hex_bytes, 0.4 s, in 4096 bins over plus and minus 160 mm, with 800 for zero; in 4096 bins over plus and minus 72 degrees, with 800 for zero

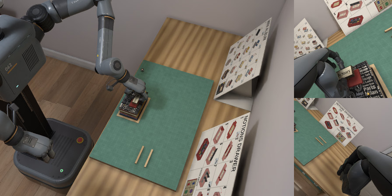R -346 918 427, 0 100 0, 98 0 -21, 0, tips 23 44 80, 23 47 124, 6 44 75, -13 41 66. L -43 1107 800, 2 100 0, -99 2 15, 11, tips 17 -27 107, 25 -64 109, 6 -45 64, -13 -42 57. Base. Camera 1205, 0 81 59, 100 0 0

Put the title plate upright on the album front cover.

800800800800800800FEA80080080080080080080080080080080080081286585C8267F8810FFF800800800800800800800800800800800800800800800
